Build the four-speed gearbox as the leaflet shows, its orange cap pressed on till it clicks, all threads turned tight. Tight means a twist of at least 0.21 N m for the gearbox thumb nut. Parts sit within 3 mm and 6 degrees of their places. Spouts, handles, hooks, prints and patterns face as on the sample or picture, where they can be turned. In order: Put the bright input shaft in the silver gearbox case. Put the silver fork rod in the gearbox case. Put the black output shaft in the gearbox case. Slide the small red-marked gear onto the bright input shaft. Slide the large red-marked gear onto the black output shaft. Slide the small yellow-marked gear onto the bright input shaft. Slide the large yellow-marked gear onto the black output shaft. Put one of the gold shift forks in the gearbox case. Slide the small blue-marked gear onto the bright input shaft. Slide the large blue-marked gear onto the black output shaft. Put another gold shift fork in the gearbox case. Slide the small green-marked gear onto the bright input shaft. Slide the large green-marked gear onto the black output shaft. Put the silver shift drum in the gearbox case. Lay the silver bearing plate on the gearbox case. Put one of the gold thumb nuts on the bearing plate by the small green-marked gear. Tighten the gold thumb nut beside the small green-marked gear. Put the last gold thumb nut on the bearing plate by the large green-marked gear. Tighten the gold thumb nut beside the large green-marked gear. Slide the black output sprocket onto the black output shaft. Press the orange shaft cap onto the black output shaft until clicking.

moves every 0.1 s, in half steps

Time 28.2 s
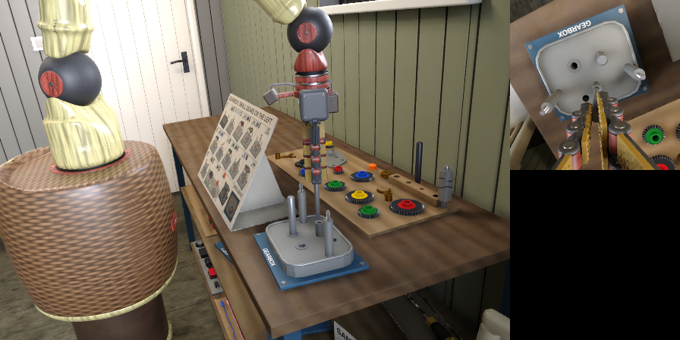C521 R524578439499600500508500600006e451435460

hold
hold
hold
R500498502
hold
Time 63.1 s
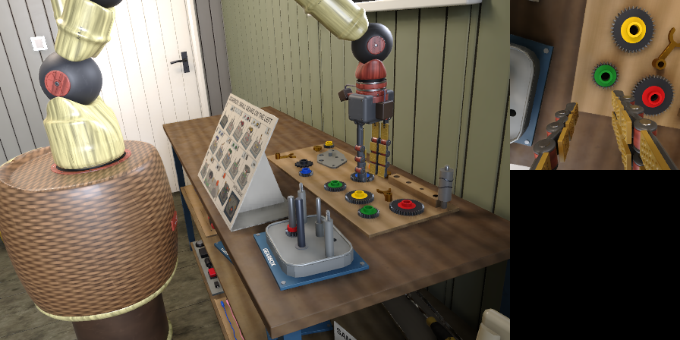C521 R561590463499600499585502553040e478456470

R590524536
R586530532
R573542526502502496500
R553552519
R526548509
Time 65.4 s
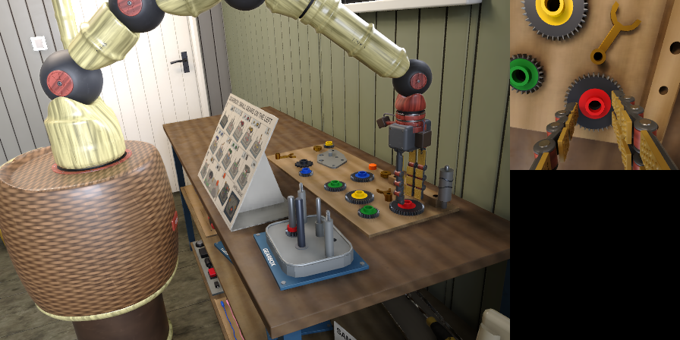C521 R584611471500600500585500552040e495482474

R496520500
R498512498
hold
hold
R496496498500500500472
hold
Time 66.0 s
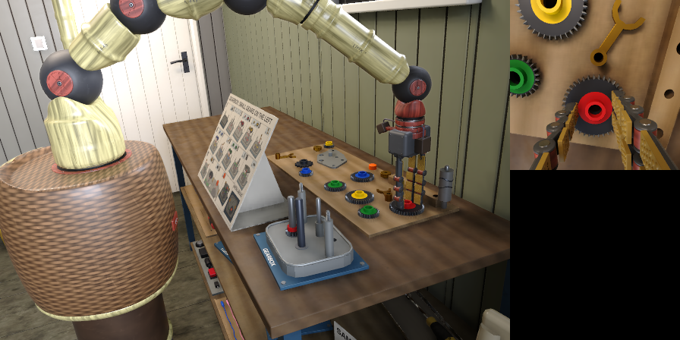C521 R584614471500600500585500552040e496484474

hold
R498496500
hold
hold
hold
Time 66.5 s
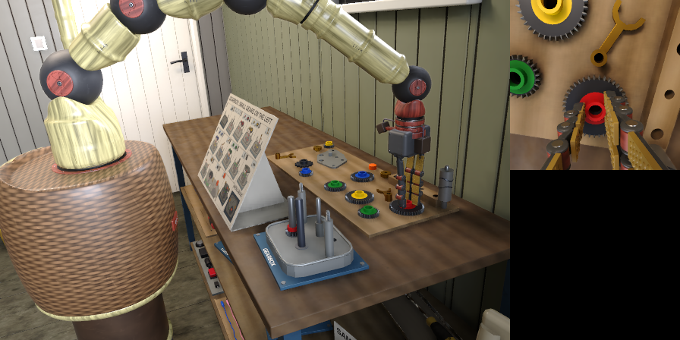C521 R584614471500600500585501552022e496484474

hold
hold
hold
R498476498
R496450498
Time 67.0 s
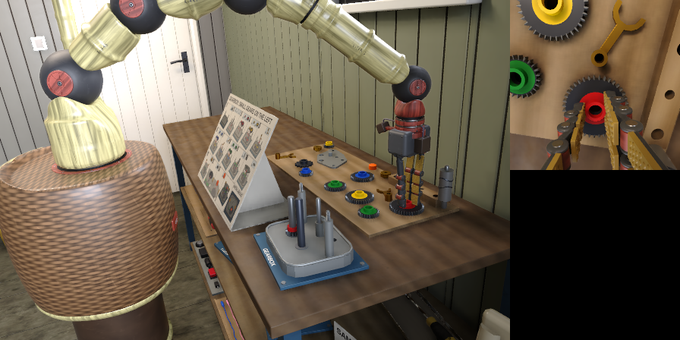C521 R583613471499600500585501552021e496483474

R490418494500498498500
R475402487500496500500
R450410470
R428432456500498502500
R413450446500498502500
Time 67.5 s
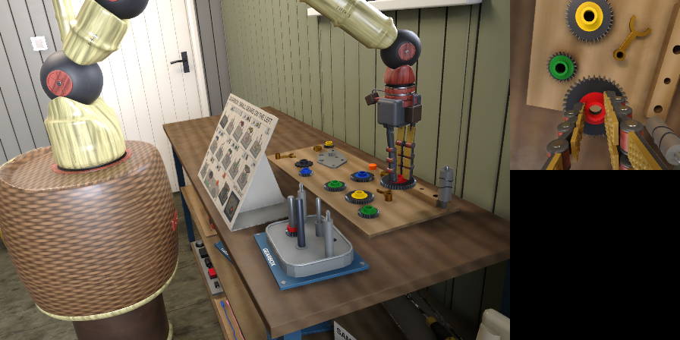C521 R574593466500600499584500554021e485464471

R409456444500496502500
R407460445
R407460447500498502500
R407458444500498502500
R405460445500498502500
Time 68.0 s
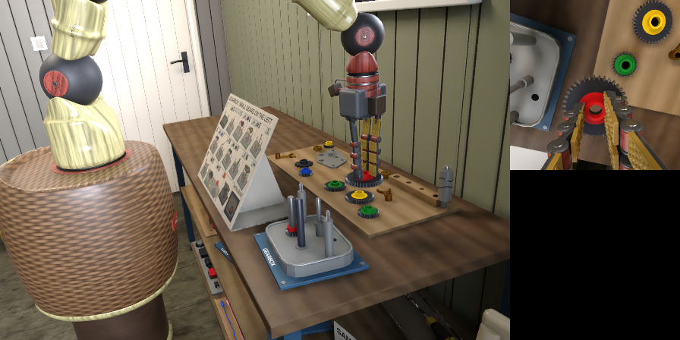C521 R549582451500600500583500556021e468446464

R405460447500498502500
R407460446498496502500
R407460444
R407464446500498504500
R411476448500498504500
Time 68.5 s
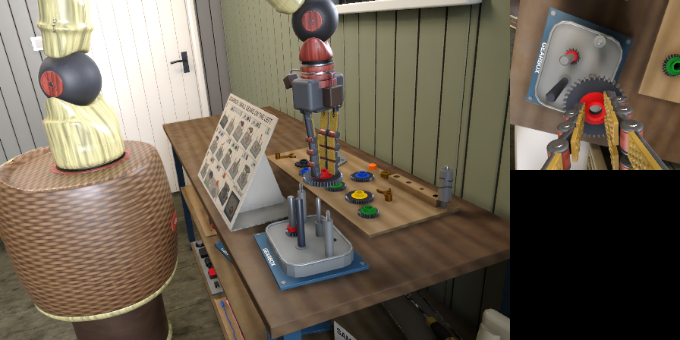C521 R524573437500600500581500558021e449434460

R422492454
R448516468
R477530487
R494522498
hold
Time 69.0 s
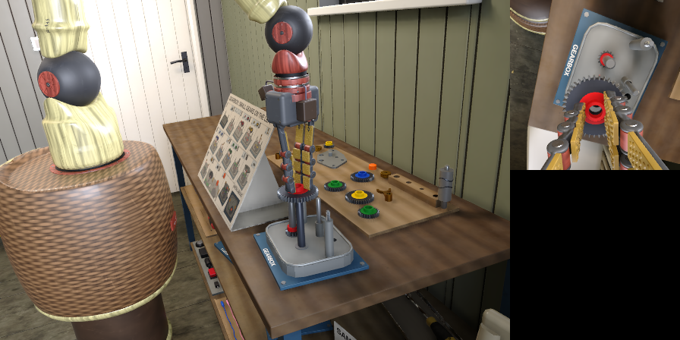C521 R513577430498600500581501559021e445433457

R496494500
R494494500500498498500
hold
R500494502500500500500
hold
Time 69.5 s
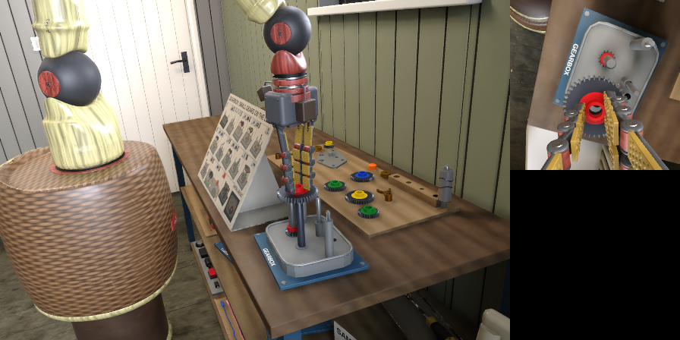C521 R513577430499600500581501559021e444433457

hold
hold
R496494500
hold
R496494502
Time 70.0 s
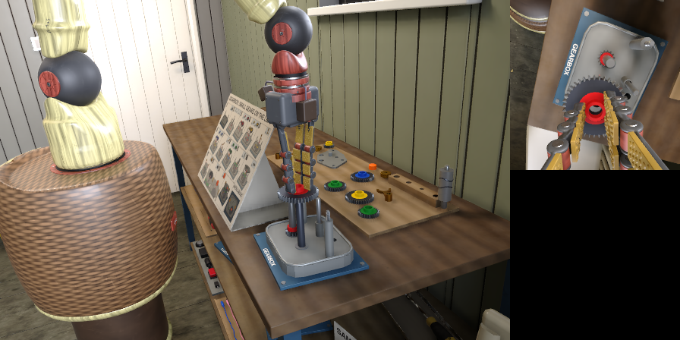C521 R513577430499600500581501559021e444433457

hold
hold
hold
R498500502
R500504502498498498500
R500508502
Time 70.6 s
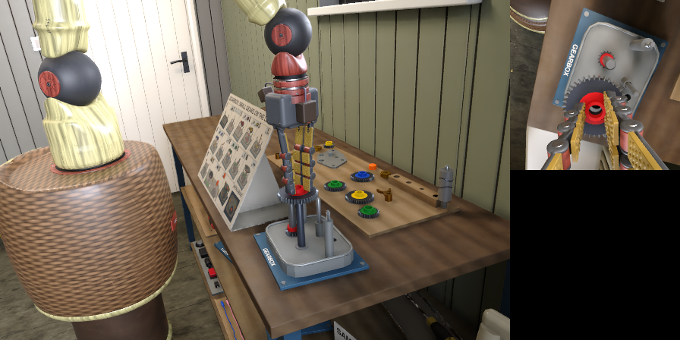C521 R513578430499600499580501560021e445433457

R498508502
R498508502
R498506502
R498502500
R496498500
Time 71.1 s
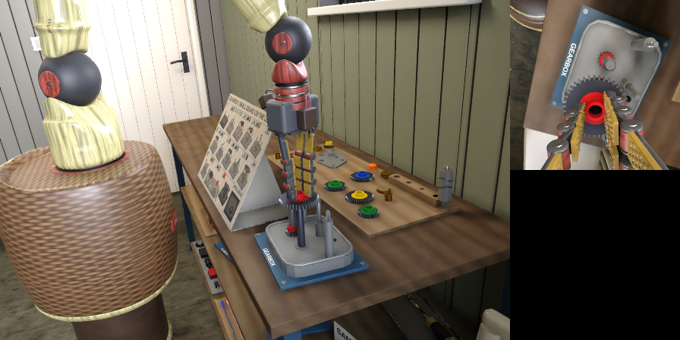C521 R513581431499600499580501560021e446435457

hold
hold
hold
hold
R500496502
hold
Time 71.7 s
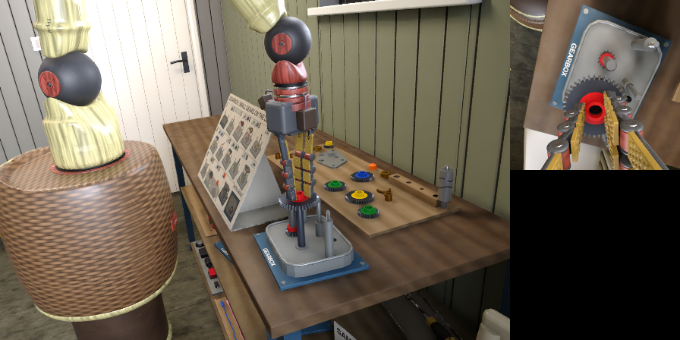C521 R513581431499600499580501560021e446435456

R500494502
hold
hold
hold
R498512500
R498530500
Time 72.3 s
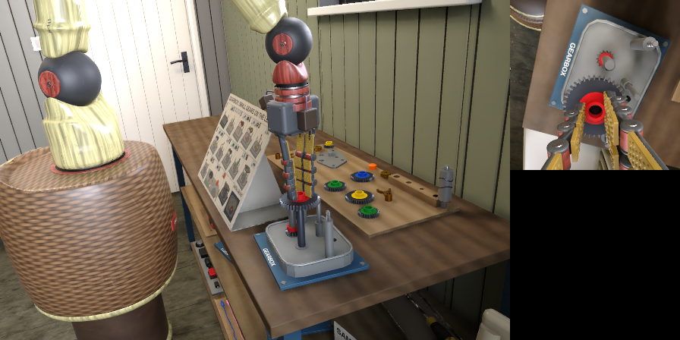C521 R513582431500600499580501560021e447435456

R498542500
R498546500
R496550500
R498548500
R498544500
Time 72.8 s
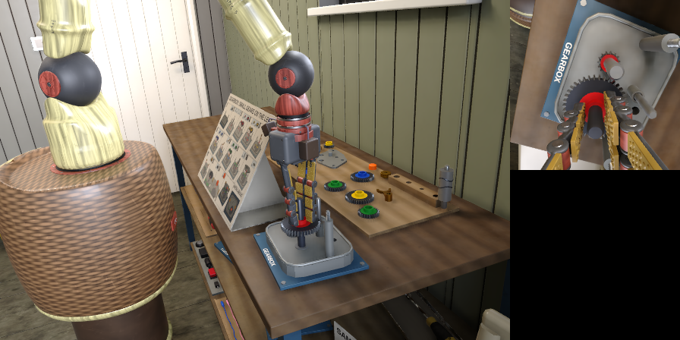C521 R513597430499600499580501560021e455443453

R498540502
R498530502
R498520502500500500500
R498514502
R498512502
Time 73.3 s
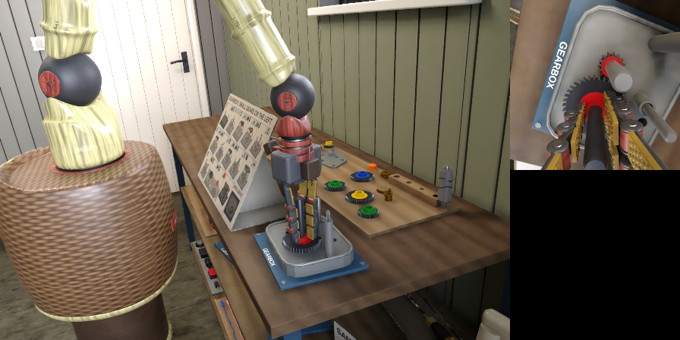C521 R513606431499600499580501560021e460448451

hold
R498498502
hold
hold
R498494502
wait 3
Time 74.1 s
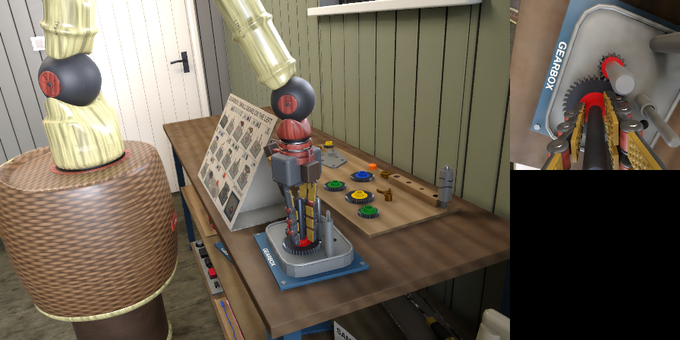C521 R513607431499600499580501560021e460449451

hold
hold
hold
hold
R498496502500500500510
R498496502500500500509
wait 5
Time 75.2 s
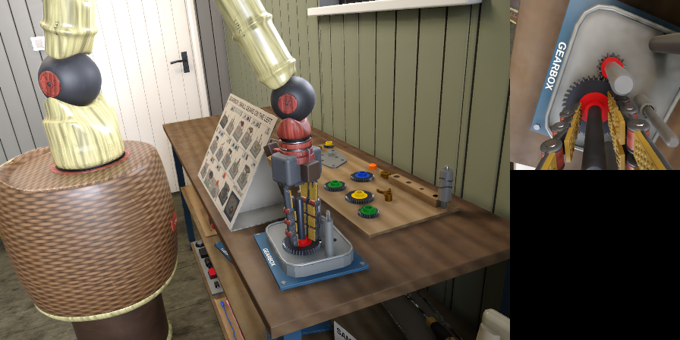C521 R513607431499600499580501560031e460449451

hold
R498494500
R498476500
R498454500
R498430502
R498414502
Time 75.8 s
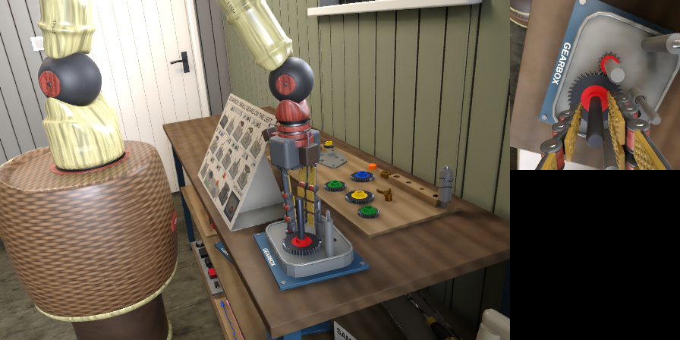C521 R513596431499600499580501560031e456443453

R498406502
R500406504
R507408518
R514418539
R527454569
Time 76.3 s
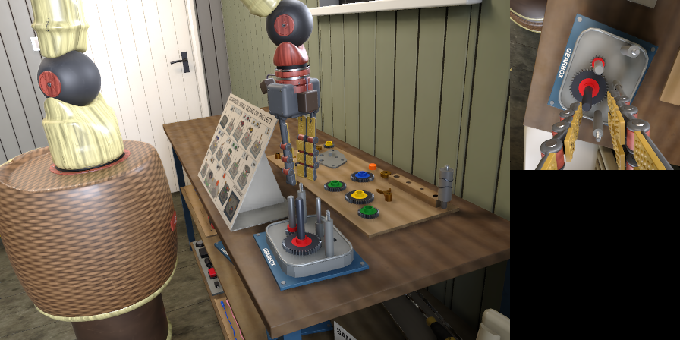C521 R516573436500600499580501560031e444432460

R539488592
R543510604502500500500
R543514604502500500509
R541514604
R539512602
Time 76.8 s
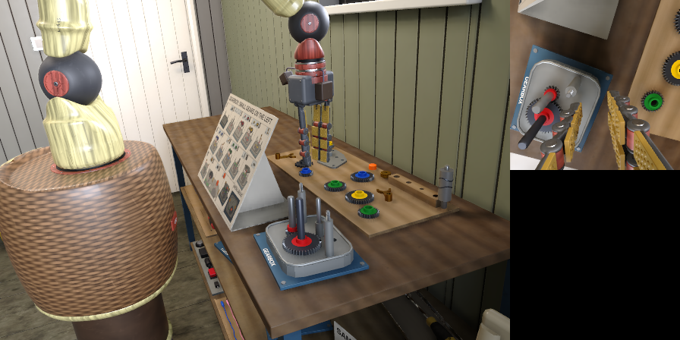C521 R527576464499600498580502560031e450434470

R541512602
R541514602
R541514602
R541514602
R539514602504498498500
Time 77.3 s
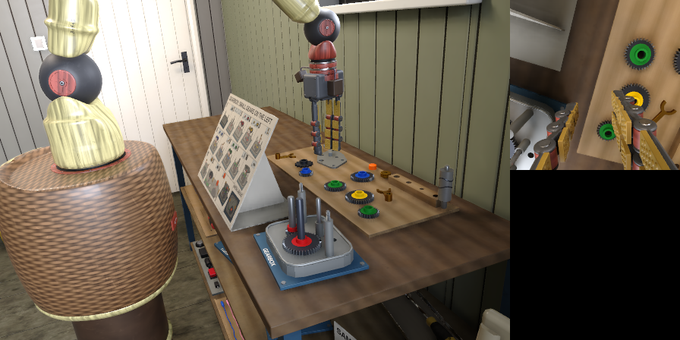C521 R539580491499600498580502560040e460440482

R535514604
R533512604502500498500
R531512605
R527514605
R525514605
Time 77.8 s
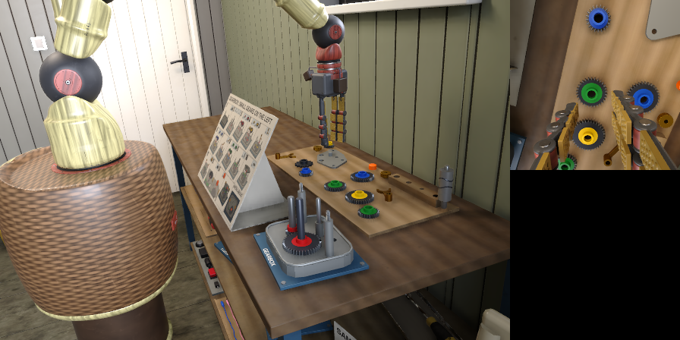C521 R548584520499600498580502560040e468448496

R523514605
R521512605
R519514605
R517512607
R513512607
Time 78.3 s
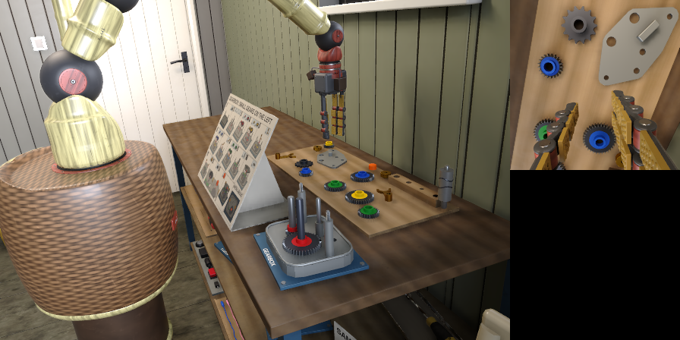C521 R554589550499600498580502560040e474459512

R511512608
R511512606504498498500
R513512605
R511510606
R511512608
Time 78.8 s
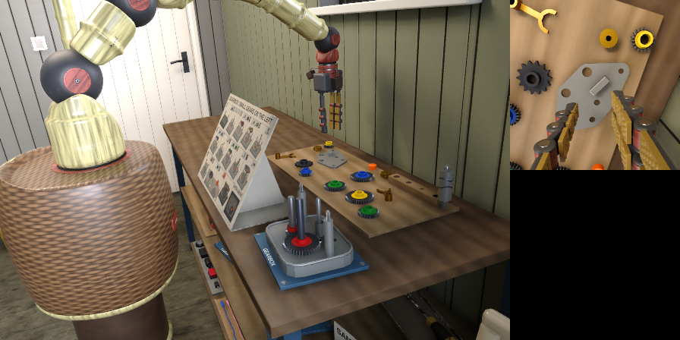C521 R557593579500600499579501561040e477473527

R511512608
R511516604
R511526594
R508538576
R504544544
